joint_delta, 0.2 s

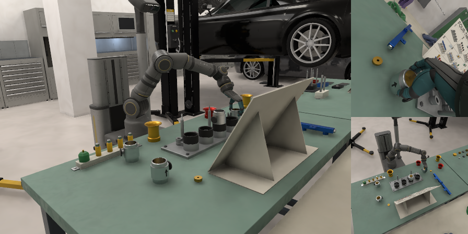R joints -21 29 43 90 -60 68 95, 420 340 50, 0 0 -100, 98 -20 0, 46, tips 13 10 105, 18 68 105, 3 68 105. Torso joints 429. Base. Camera 1139 -804 419, -68 68 -28, 71 70 -4

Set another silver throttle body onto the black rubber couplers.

R505494503499505500489485t503538488i499474494m501485497
